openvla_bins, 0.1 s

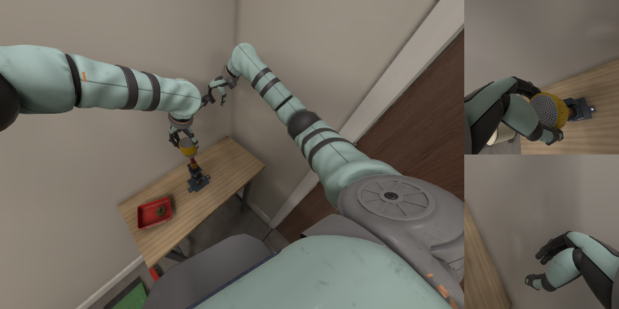R -61 -218 641, -2 63 78, -90 -35 25, 30, tips 12 18 105, 18 60 105, 4 60 106. L -154 -34 538, 27 68 68, 90 8 -43, 58, tips 13 -5 104, 18 -75 105, 3 -76 105. Base. Camera 1446, 2 -62 -78

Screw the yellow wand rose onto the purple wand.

128 128 128 128 128 128 94 128 128 128 128 128 128 128 128 128 128 128 129 127 151 157 126 129 119 125 128 134 126 128 132 127 128 128 128
